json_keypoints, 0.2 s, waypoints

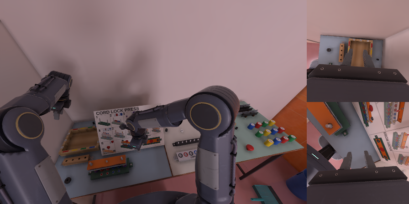R 378 2 145, 0 1 -100, 90 -44 0, 35. L 550 411 304, 0 47 -88, 100 0 0, 30. Base. Camera 57 -14 735, 76 -14 -64, -18 -98 0
{"right": {"points": [378.3, 1.1, 264.7, 353.3, 14.1, 144.8, 403.0, -10.4, 144.6]}, "left": {"points": [549.5, 354.0, 410.0, 574.7, 410.5, 304.2, 524.9, 410.7, 304.2]}, "base": [0.0, 0.0, 0.000]}

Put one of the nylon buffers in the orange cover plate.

{"right": {"points": [385.6, -53.6, 257.3, 363.0, -37.1, 137.4, 408.0, -69.4, 137.3]}, "left": {"points": [549.4, 353.5, 410.1, 574.6, 410.1, 304.4, 524.8, 410.3, 304.4]}}
